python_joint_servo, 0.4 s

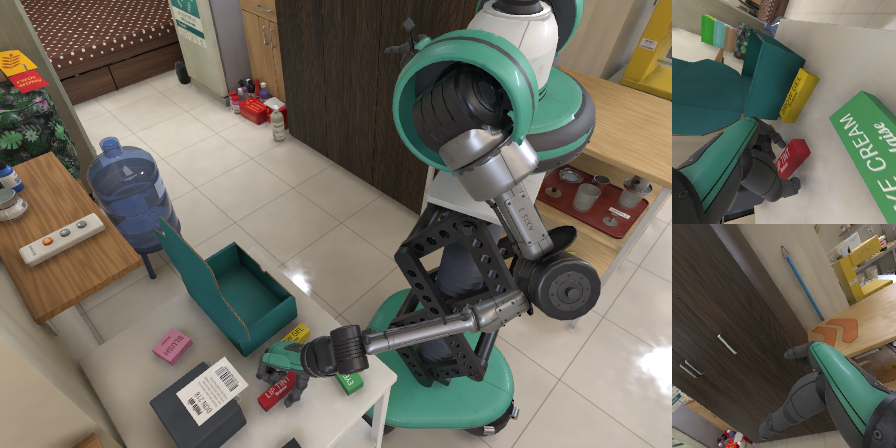R joints -19 -4 5 133 107 70 -42, 361 -434 278, 80 -54 -27, -53 -84 9, 96, tips 15 -12 123, 21 106 124, 4 106 125, -13 107 122, -28 104 102. L joints -48 4 43 113 60 -36 -80, 174 521 16, 14 48 -87, -96 28 0, 32, tips 15 -14 125, 15 -79 125, 6 -44 74, -10 -40 66, -21 -39 60. Torso joints 368. Base. Camera -110 765 811, 36 -60 -71, -86 -50 -2
right.servo_j([-0.325, -0.068, 0.092, 2.321, 1.876, 1.228, -0.733])
right.gripper.move(0.096)
right.move_thumb(0.015, -0.012, 0.123)
right.move_index(0.021, 0.106, 0.124)
right.move_middle(0.004, 0.106, 0.125)
right.move_ring(-0.013, 0.107, 0.122)
right.move_little(-0.028, 0.104, 0.102)
left.servo_j([-0.834, 0.070, 0.758, 1.980, 1.054, -0.625, -1.392])
left.gripper.move(0.032)
left.move_thumb(0.015, -0.014, 0.125)
left.move_index(0.015, -0.079, 0.125)
left.move_middle(0.006, -0.044, 0.074)
left.move_ring(-0.010, -0.040, 0.066)
left.move_little(-0.021, -0.039, 0.060)
torso.move(0.368)
base.move(0.000, 0.000, 0.000)

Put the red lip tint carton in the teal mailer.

left.servo_j([-0.834, 0.070, 0.759, 1.982, 1.054, -0.626, -1.392])
left.gripper.move(0.024)
left.move_thumb(0.015, -0.019, 0.125)
left.move_index(0.015, -0.074, 0.125)
base.move(0.000, 0.000, -0.001)
